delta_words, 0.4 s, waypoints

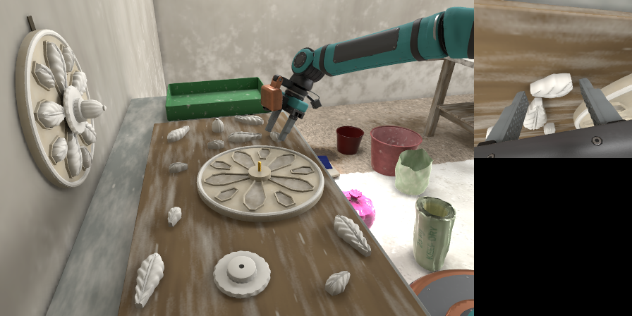R 105 453 933, -46 86 -23, 46 0 -89, 66. Camera 488, -2 50 86, 100 4 0

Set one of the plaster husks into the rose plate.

R right 0 tipaway 0 close 26
